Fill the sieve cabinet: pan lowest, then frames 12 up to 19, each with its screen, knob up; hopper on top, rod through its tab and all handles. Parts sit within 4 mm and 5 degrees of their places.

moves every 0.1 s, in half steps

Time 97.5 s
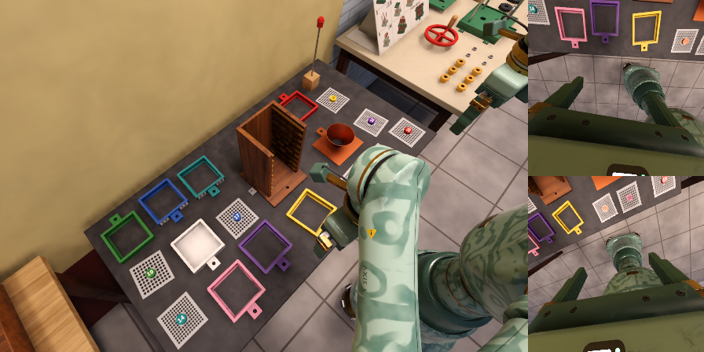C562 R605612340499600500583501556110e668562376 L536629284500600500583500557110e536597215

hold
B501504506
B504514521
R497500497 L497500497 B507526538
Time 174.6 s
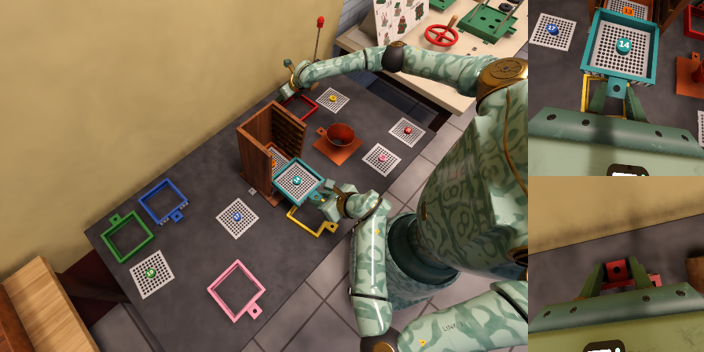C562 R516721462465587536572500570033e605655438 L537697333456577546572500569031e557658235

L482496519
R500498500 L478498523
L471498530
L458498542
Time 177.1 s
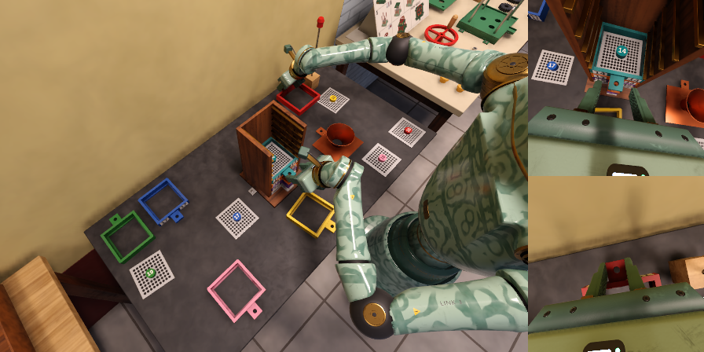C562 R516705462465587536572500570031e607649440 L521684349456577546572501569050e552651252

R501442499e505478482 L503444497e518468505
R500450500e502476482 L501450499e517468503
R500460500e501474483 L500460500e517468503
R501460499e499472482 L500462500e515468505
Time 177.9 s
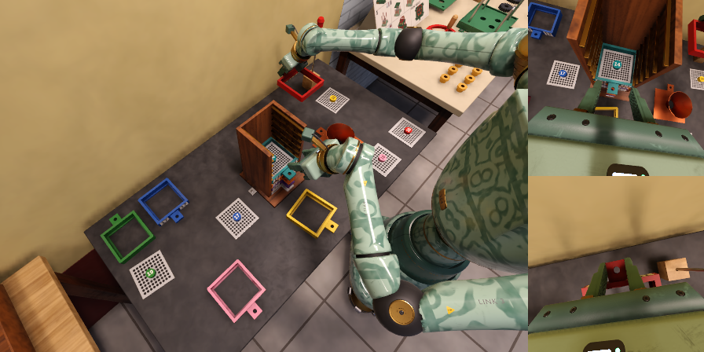C562 R516687462465586536572500570031e607637432 L521666349456577546572500569050e560638254

Re494492476 Le515494505
hold
hold
R499496501500500500500
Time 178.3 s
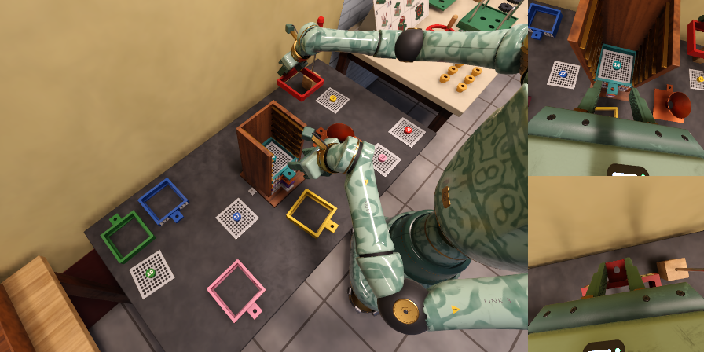C562 R516687462465586536572500570031e607637428 L521666349456577546572500569050e562637255

hold
R503494497500498500500
R510492482500490500500
R521488461499478499500
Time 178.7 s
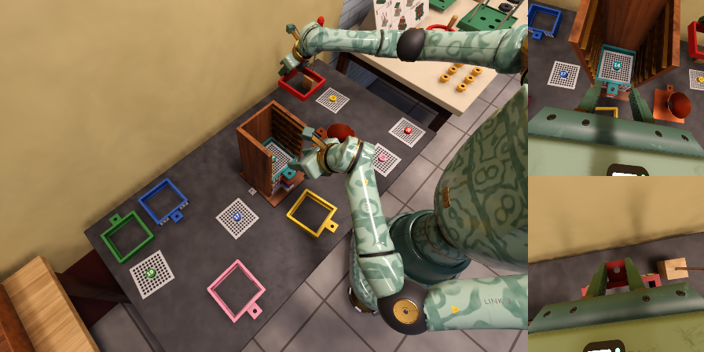C562 R517686459463586534568500573031e608637430 L521665349456577546572500569050e562637255

R535484435500464497500
R545478411501452499500
R551480397501446499500
R552484394501444499500
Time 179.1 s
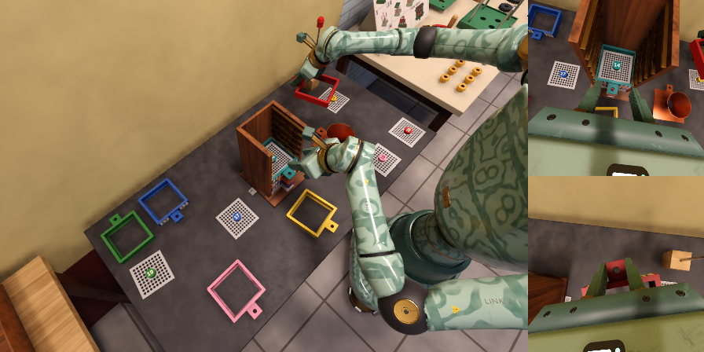C562 R527682440454586522539498592031e622640437 L521665349456577546572500569050e562637255

R552488394501444499500
R552490391500444500500
R550492390500444500500
R550498390501446499500
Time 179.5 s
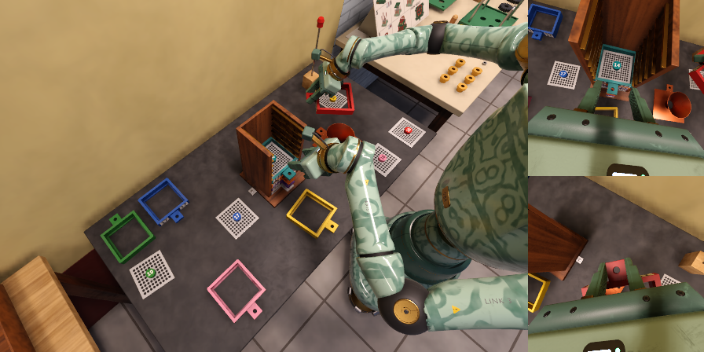C562 R537680418449586503499496600031e632640442 L521665349456577546572500569050e562637255

R550502390501446499500
R550506390503444500500
R549510388503444500500
R547514390503446500500
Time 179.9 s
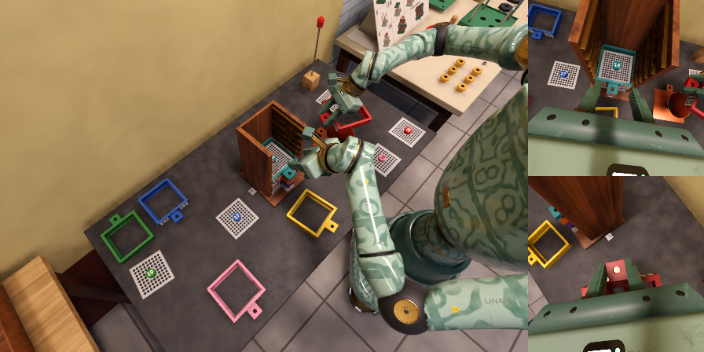C562 R547682395451586486461493592031e635641442 L521665349456577546572500569050e562637255

R547518390501446499500
R547524393501446499500
R546528394501446499500
R546532394501448499500
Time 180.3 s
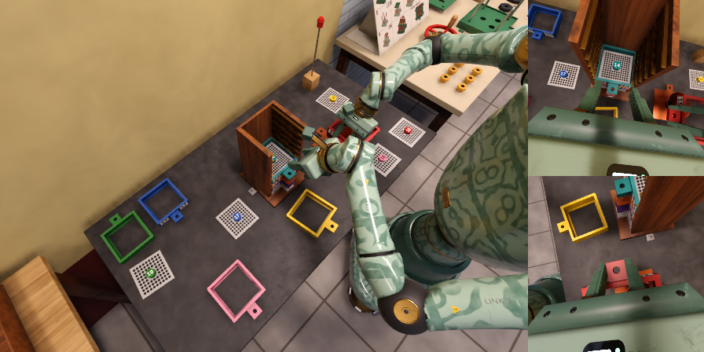C562 R556687375459586471432492572031e633647438 L521665349456577546572500569050e562637255

R543538397500448497500
R543544400499448496500
R541550404499448496500
R541554407497450494500
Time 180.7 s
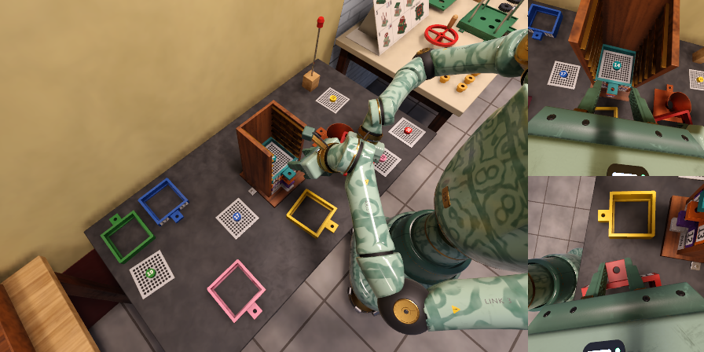C562 R566698350477587457407494537031e627654429 L521665349456577546572500569050e562637255

R538558409496452493500
R534560416496454493500e477536440
R526552434496462496500
R521536455496472496500
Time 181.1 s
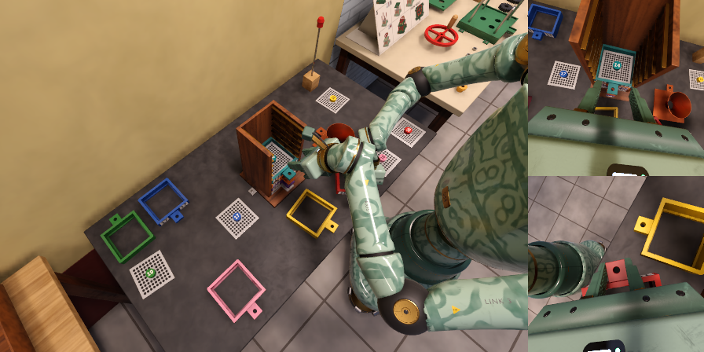C562 R572710334496586450400500507031e622661417 L521665349456577546572500569050e562637255

R512518478499486499500
hold
R500498500500500500500
hold
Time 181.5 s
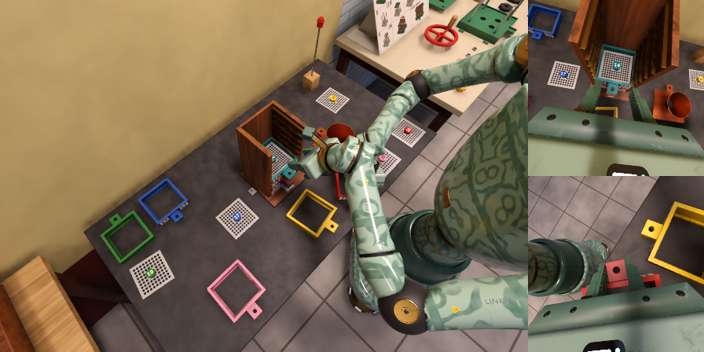C562 R573711332499586449400500503031e621662415 L521665349456577546572500569050e562637255

hold
R499512501503500500500
R497524500
R499534499
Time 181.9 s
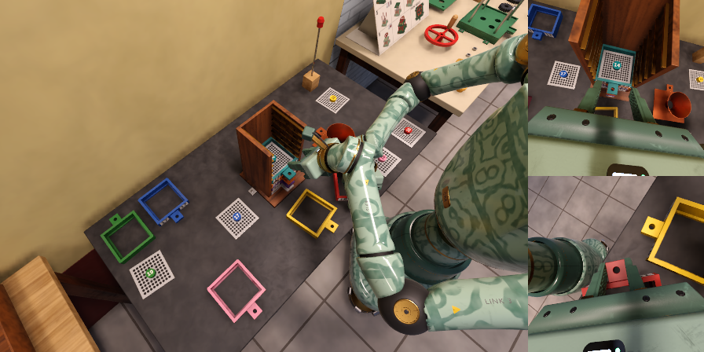C562 R573715332499587450400500502031e621663414 L521665349456577546572500569050e562637255

R499538499501502501500
R499532499
R499520501
hold
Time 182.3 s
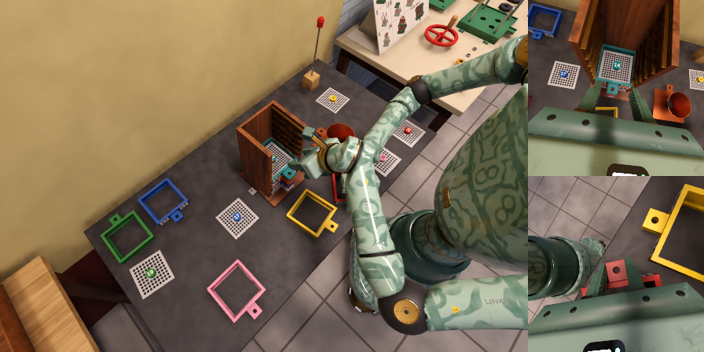C562 R572721332498587450400500503031e623665412 L521665349456577546572500569050e562637255

R500502500501500501519
hold
hold
hold
R501496501
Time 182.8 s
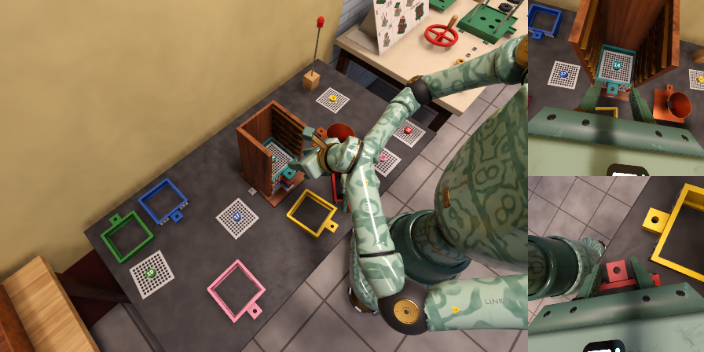C562 R572721332498587451400499503050e623665412 L521665349456577546572500569050e562637255

R501478501
R504460504501500499500 L503502497
R519450523506502497500 L517512495500506500500
R540454545511506498500 L534528490500514500500
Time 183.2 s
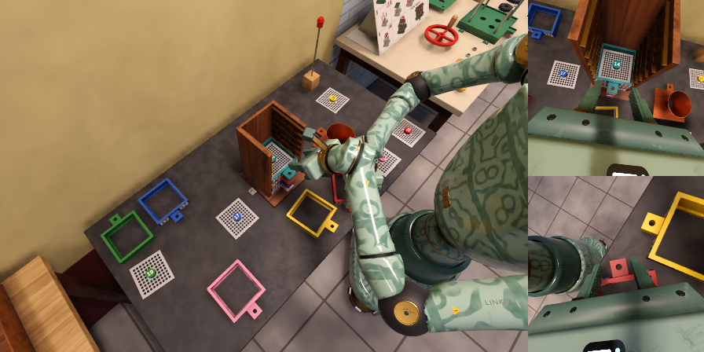C562 R574714334498588452400500504050e622662415 L522666348456577546573500568050e562638253

R556472568517508498500 L556546483500524500500
R567488580521508496497 L574562477500532500504
R569498586521508496497 L582568473500536500500
R569500586520508495500 L583570472500536500500
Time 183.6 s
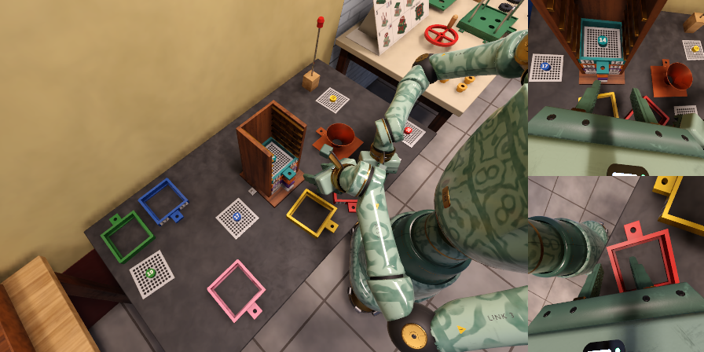C562 R585710348497593463400500509047e630656428 L534677345465577553584501554054e567644243

R571502587519508496500 L584572473501536499500
R571502587519508496500e566462553 L584572473501536499500
R572500586517508495500 L583570472500536500500
R572500586516508496500 L583570472500536500500
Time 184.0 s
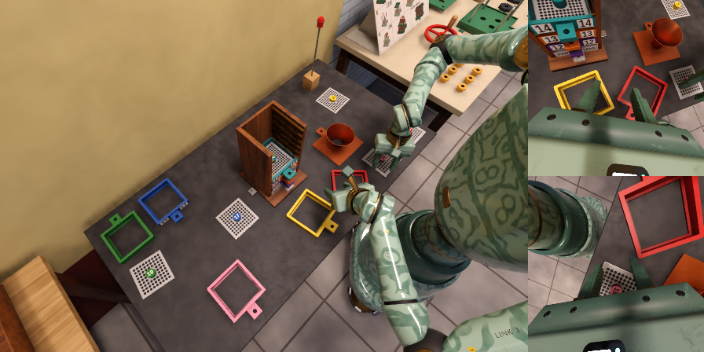C562 R601710369497597478401501517047e644647440 L554694338483577562596500526054e575650233

R569502586514506498500 L583570472500536500500
R571500584513506496500 L580566471500534500500
R571500584513506496500 L563552477501528499500
R571500584513506496500 L542536483501520499500
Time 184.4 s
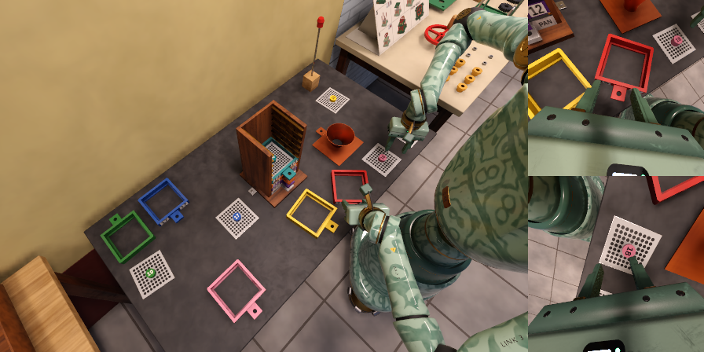C562 R616710387498599488402501521047e657632449 L570708333498577564600500503054e580652227

R571500582513506496500 L522518491500510500500
R572500580511506498500
R572500580510506499500
R568498576510506499500
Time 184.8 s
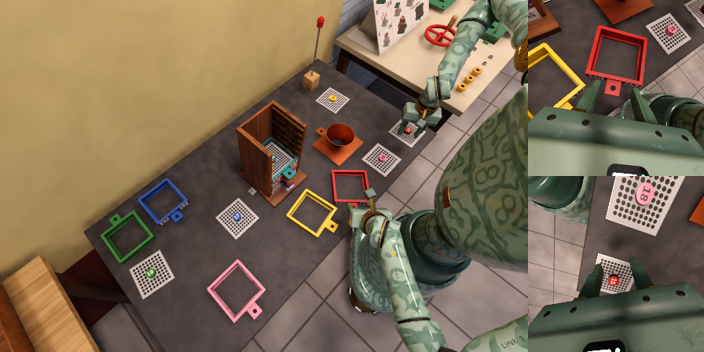C562 R630710402499600495403500525047e666612454 L573710332501577564600500498054e581652226

R555498558509504497500
R538500541506504497500
R521500522
hold
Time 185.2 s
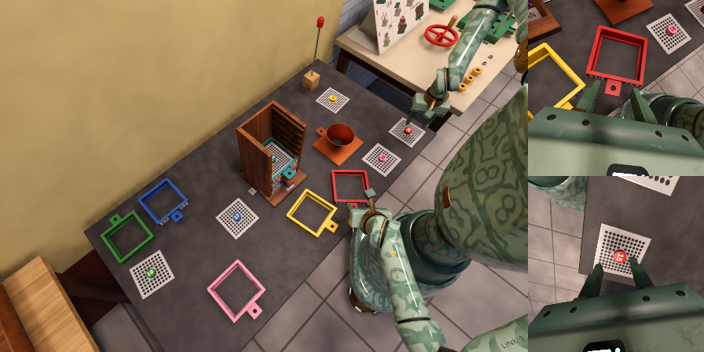C562 R640710414500600500404500529047e668602454 L573710332501577564600500498054e581652226

hold
hold
hold
L501500501
R499500499
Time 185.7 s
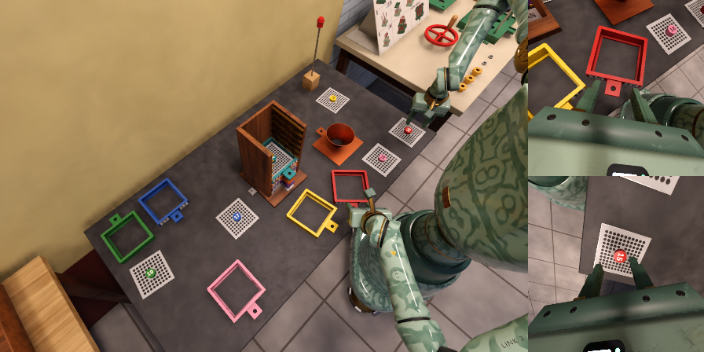C562 R640710414500600500404500528047e668602454 L573710332501577564600500498054e581653226

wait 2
R500500500
hold
R500502500
R497514503500498500500
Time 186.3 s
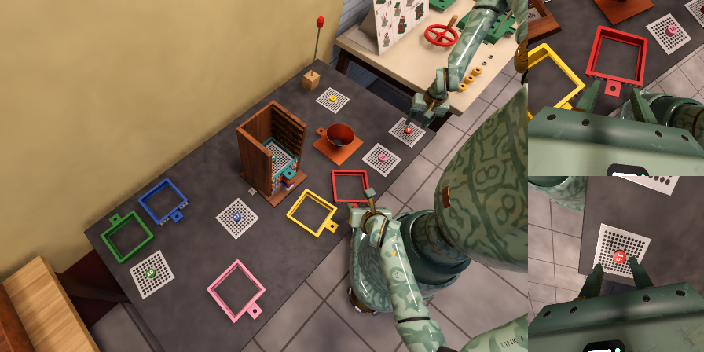C562 R640711414500600500404500528047e668603454 L573710332501577564600500498054e581653226

R494528503
R493540504500498500500
R493546504
R496538504500498500500
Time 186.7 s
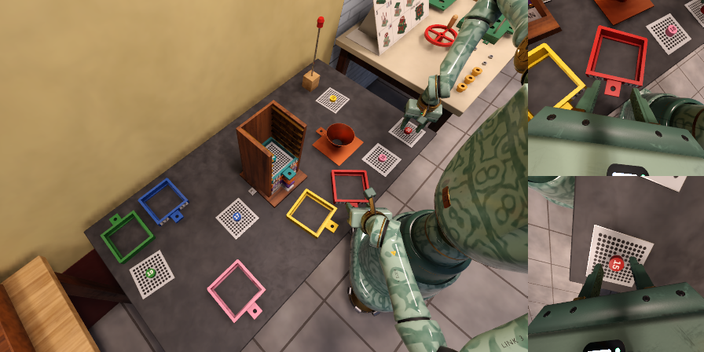C562 R638720415500600500404500527047e667610454 L573710332501577564600500498054e581653226

R499526501
R500512500
R500504500501500501466
hold
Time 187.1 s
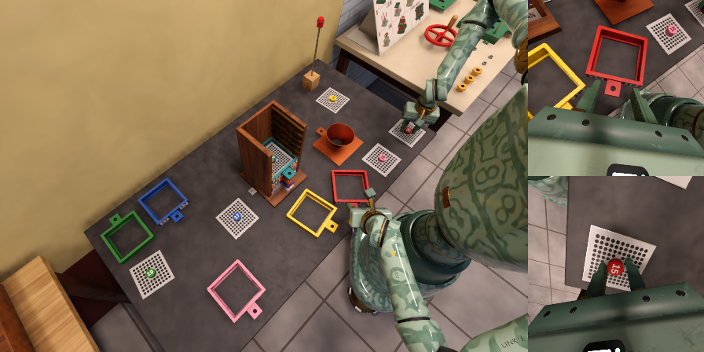C562 R638722415500600501404500527027e667613454 L573710332501577564600500498054e581653226

hold
hold
R501494499
R501476499
R497456497
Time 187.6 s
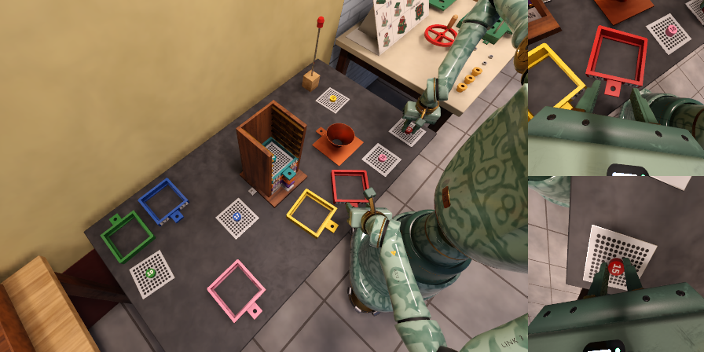C562 R638720415500600501404500527027e667612454 L573710332501577564600500498054e581653226

R476442484497500500500
R453438467
R432448451497500500500
R420462441497500500500 L500502500
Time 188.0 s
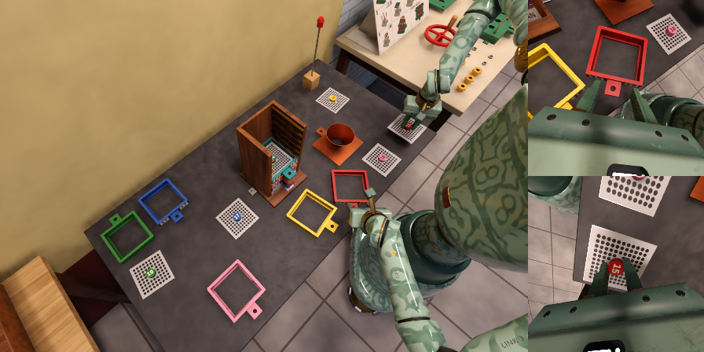C562 R631709410500600499404500527027e666610454 L573710332501577564600500498054e581653226

R414470438496500501500 L500512506
R413470436496500501500 L498524510
R413470436496500501500 L500536511
R414470438497500500500e422576475 L500542511
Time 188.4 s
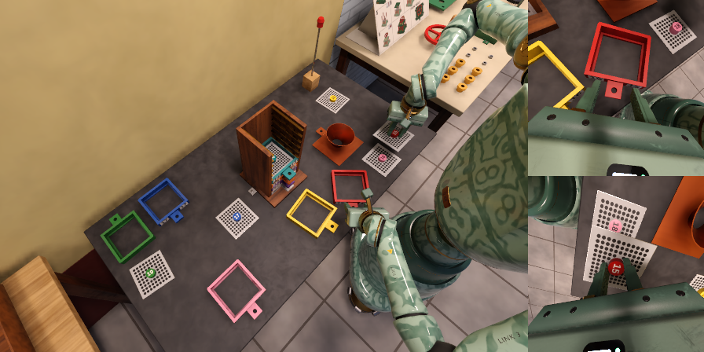C562 R611702395500600496404501527027e656628451 L572715334501577564600500498054e581655229

R414470438497500500500e412566467 L501536507
R414470438496500501500e409556462 L500526503
R414470438496500501500
R414470438496500501500 L501504499500500500462
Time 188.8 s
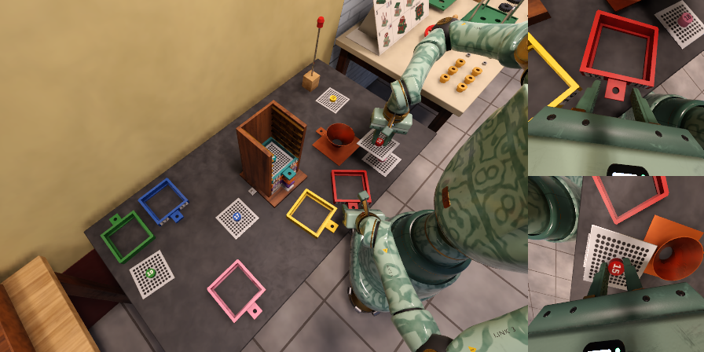C562 R592695382500600493404502527027e637640443 L572721335501577564600500498054e582657231

R414468438496500501500
R414470438
R414470438496502501500
R414470438
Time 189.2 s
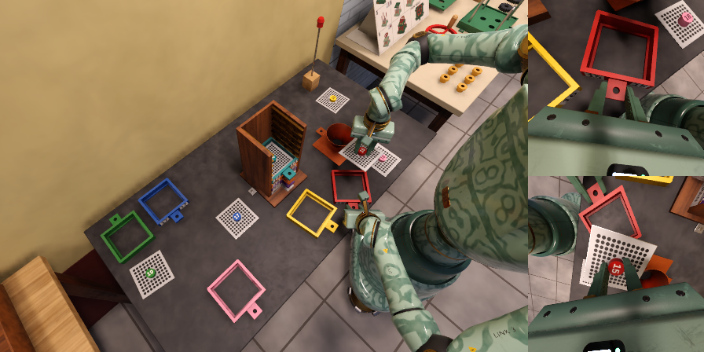C562 R574689368500600490404503527027e616643432 L572721335501577564600500498031e582657231

R414468438496500501500
R416468436496500501500 L500496500
R416468439496500501500e434490430 L500480500
R416470439496502501500 L499458499500498500500
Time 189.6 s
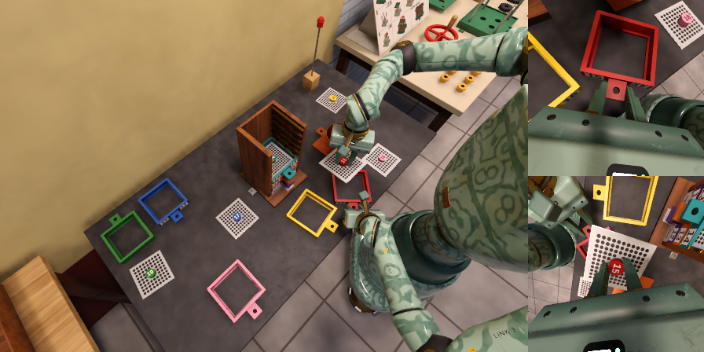C562 R558683357500599488404504527027e600640418 L572721335501577564600500498031e582657231

R414470438494502503500 L489436491501492501500
R414470438 L475422479501482501500
R416470439497500503500 L456422467503468500500
R418470442497500503500 L442428458504454499500
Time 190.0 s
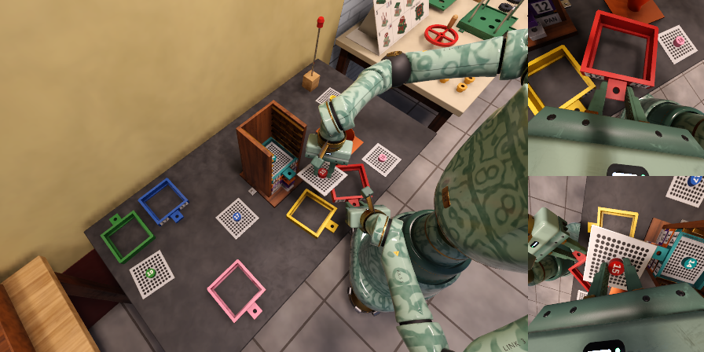C562 R537676342501599485404505528027e588635400 L567705330492576564599501512031e582652224

R435476454497502503500 L432434457501448499500
R457484469497502503500 L423436462501446499500
R478492488 L417440470500444500500
L419448478499444499500
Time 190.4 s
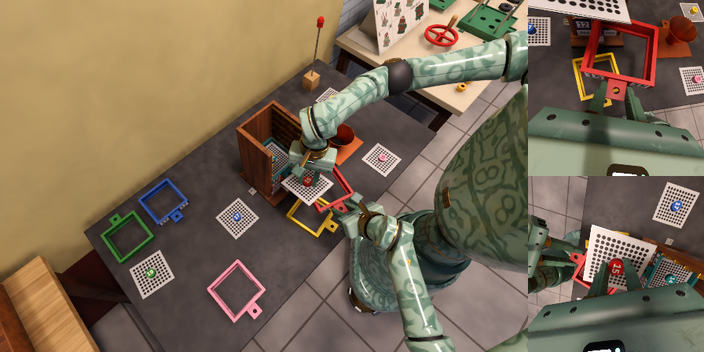C562 R528672334500599484404505528027e583630389 L553693322471576558589499545031e583650220

R499500501499500501500 L434460488497456500500
L453474494499470501500
L476486498
R503500500 L492496500500496500500
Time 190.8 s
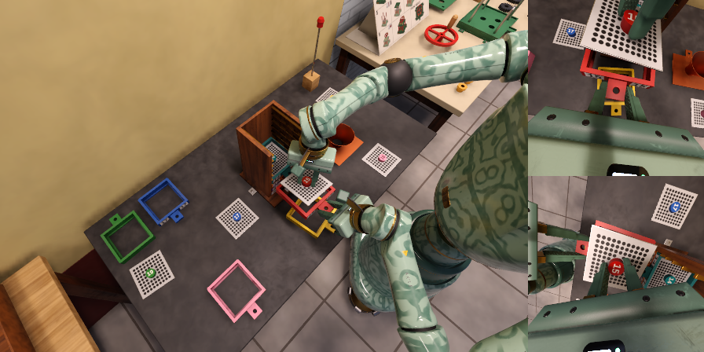C562 R527672334499599483404504528027e583630389 L541685320456577547573500569031e581651224

hold
hold
hold
L503498500
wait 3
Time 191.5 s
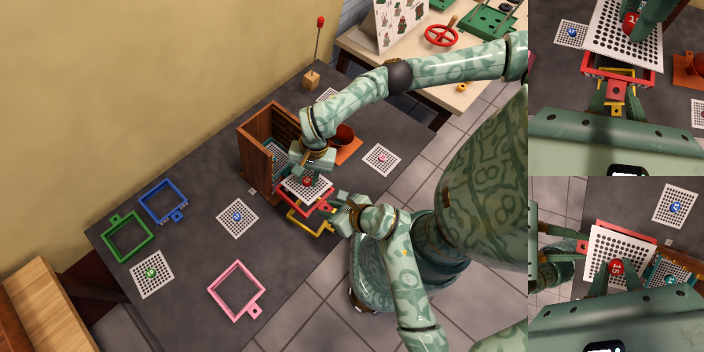C562 R527672334499599483404504528027e583631389 L540685320456577546572500569031e581651224

R499512499
R497526497500500497500
R497530497
R500526500
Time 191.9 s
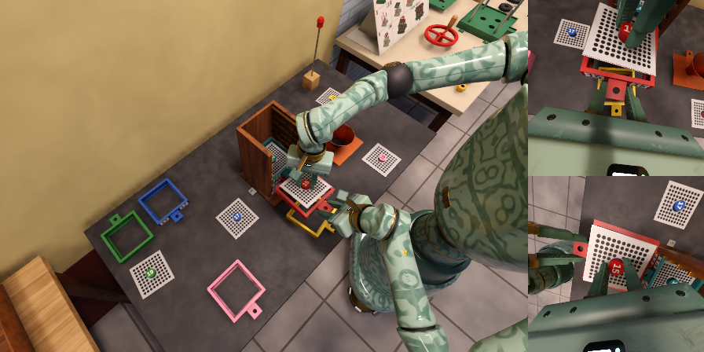C562 R527676334501599483404506528027e583632387 L540685320456577546572500569031e581651224

R501522501
R501522504501500501500
R501520501508500500500
R501518499518500499500
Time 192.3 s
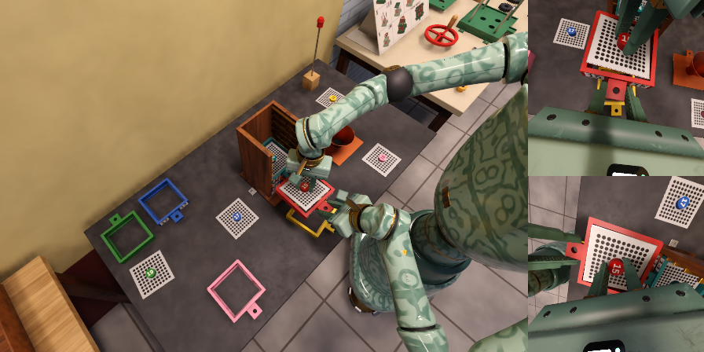C562 R527682334500599485404504528027e584634386 L540685320456577546572500569031e580651224

R500516497524500499500
R501516499523500498500
R501508499513500499500
R500502500506500500516 L501498501501500501500
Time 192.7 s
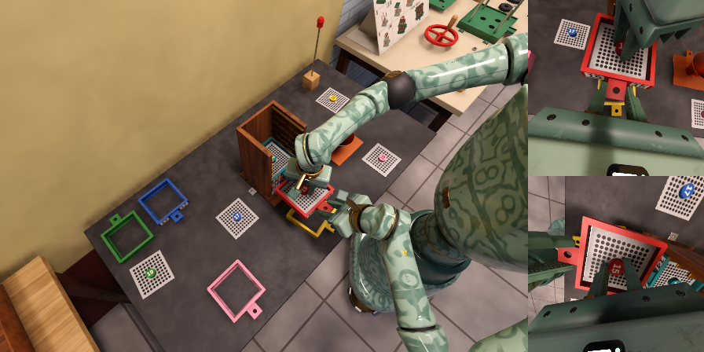C562 R527685334501600500404501529027e582632379 L540685320456577546572500569031e581651224

hold
hold
hold
R501496499
R503482500
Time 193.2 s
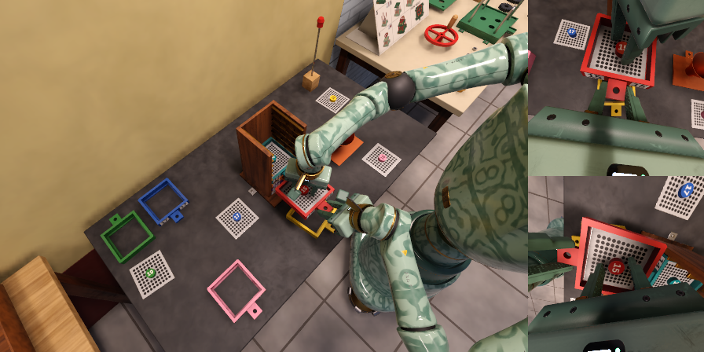C562 R527685334501600501404501529043e582632379 L540685320456577547572500569031e581651224

R501464501
R500456500
R501460499
R501476499
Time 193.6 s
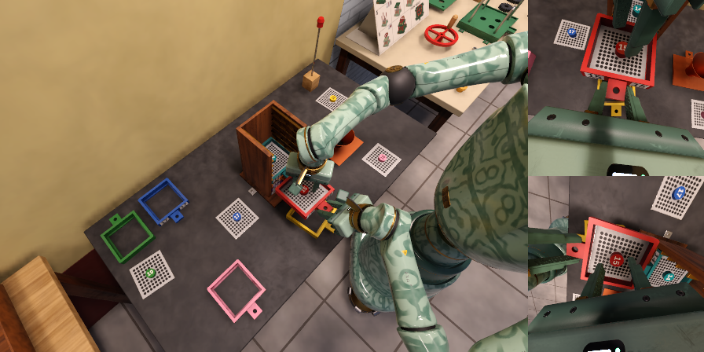C562 R527677334501600501404501529043e581628380 L540685320455576547572500569031e581651224

R501492501
hold
hold
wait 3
R503498500
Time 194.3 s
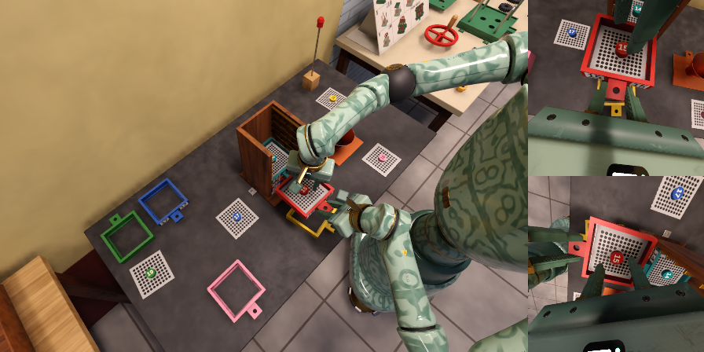C562 R527676334501600501404501529043e581628380 L540685320455577547572500569031e581651224

hold
hold
hold
R516498515 L502508520503498503500
R536496535 L503516541504498504500e496520534
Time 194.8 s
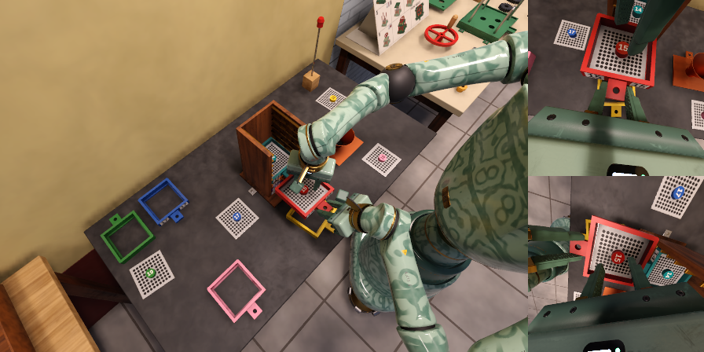C562 R527676334501600501404501529043e581628383 L540685320455576547572500569031e581652225

R559494557 L503516547503498506500
R574492570 L503510538503500506500
R582490576e540512607 L498506527503500503500
R587492578 L494502520
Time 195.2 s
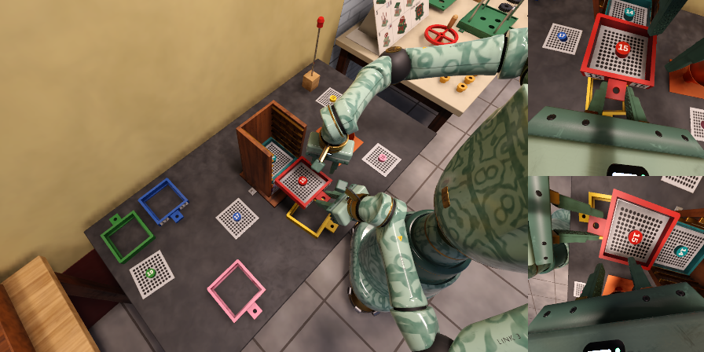C562 R542674349500600500404500529043e587632403 L540689330452574548571501570031e580656232

R581498583 L490500515
R569504589500504497506 L490498512
R551518595500508497500 L487498512
R535532602500512497500e571522570 L487498515
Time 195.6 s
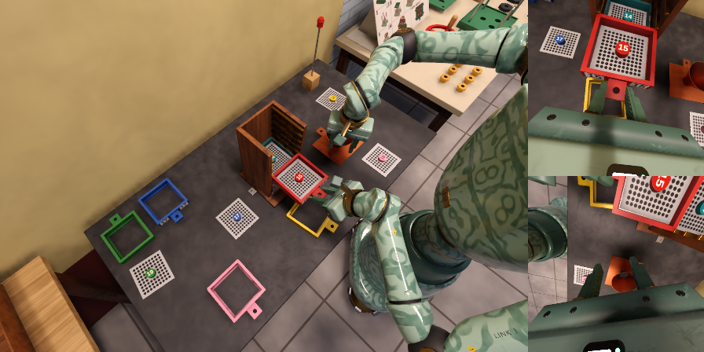C562 R556676367500600500405500531049e599632424 L537689333452574548571501570031e579656236

R525538606500514497500 L485498516
R521540604500514500500 L482498519
R518540604500514500500 L477498522
R518540604500514500500 L472498529
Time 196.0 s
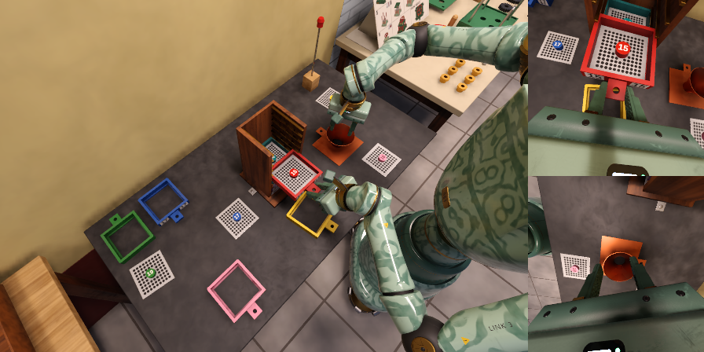C562 R560684389501600500409501541049e615636436 L533689337452574548571501570031e577655240

R518540604500514500500 L458498542
R519540603501514501500 L444498558
R518540604501516501500e561502525 L439498563
R518538604501514501500 L441498560500500503510
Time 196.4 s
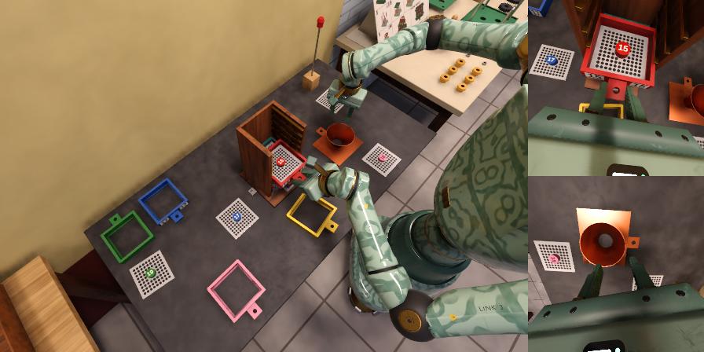C562 R564692409500600500413501549049e630637443 L524689346453574548571500570031e572653253

R518538604500514500500 L453498547
R518540604500514500500 L466498531501500501518
R518540601501514501500 L482500516
R519538603503514500500
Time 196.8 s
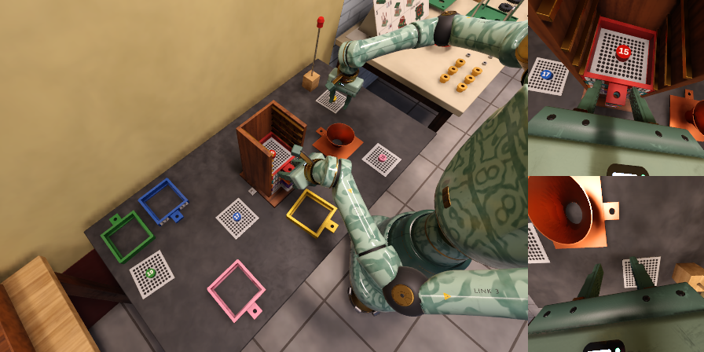C562 R567701431501600499419501558049e638635446 L515689355452574548571501570051e570650262

R516540602501516501500
R514538599501514501500 L497498503
R513530578501510501500 L507486493
R508520553500508500500 L520476481500500500500
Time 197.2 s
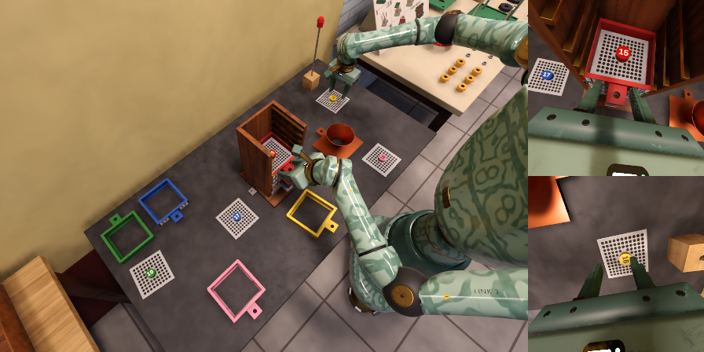C562 R571709453500600500425500566049e641635447 L515688355452574548571501570051e570650261

R505510526 L541478459500498500500
L557486444500496500503e513514435
R501498499 L566514436499494499500e523522431
L566542436499494499500
